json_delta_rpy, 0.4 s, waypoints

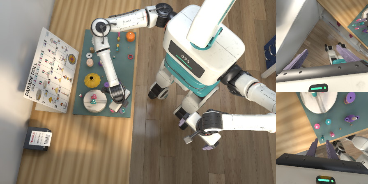R 448 -108 84, -2 10 -99, -97 -23 0, 36. L 357 258 404, 0 0 -100, 0 -100 0, 128. Base. Camera 663 206 1436, -24 -23 -94, -73 69 2

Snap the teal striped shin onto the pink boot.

{"right": {"position": {"x": -1.1, "y": -1.9, "z": -37.1}, "rotation": {"roll": 0.3, "pitch": 0.5, "yaw": -0.1}}, "left": {"position": {"x": 0.0, "y": 0.0, "z": -0.1}}, "base": {"forward": -0.1, "left": 0.0, "turn_left": 0.0}}
